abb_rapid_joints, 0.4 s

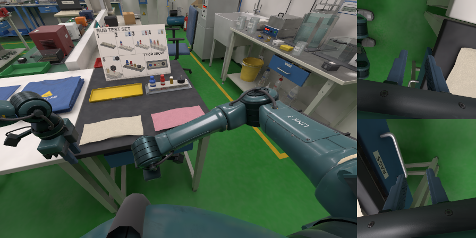R joints 75 15 -103 109 -130 83 11, 396 3 784, 35 0 -94, -94 0 -35, 33. L joints 100 50 -115 102 -87 72 -40, 459 246 850, 0 0 -100, 100 0 0, 30. Torso joints 348. Base. Camera 109 -21 1280, 70 -18 -69, -25 -97 0
T_ROB_R: MoveAbsJ [75.0,15.2,-102.8,109.4,-130.3,82.6,10.9], vmax, fine, tool0;
T_ROB_R: g_MoveTo 32.8;
T_ROB_L: MoveAbsJ [100.0,49.7,-115.2,102.1,-87.0,71.5,-39.7], vmax, fine, tool0;
T_ROB_L: g_MoveTo 30.1;
Set_torso [348.0];
Set_base [0.0,0.0,0.0];

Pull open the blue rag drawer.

T_ROB_R: MoveAbsJ [69.9,15.5,-112.9,105.9,-155.4,78.9,19.5], vmax, fine, tool0;
T_ROB_L: MoveAbsJ [96.8,40.1,-113.6,82.5,-82.0,71.5,-50.0], vmax, fine, tool0;
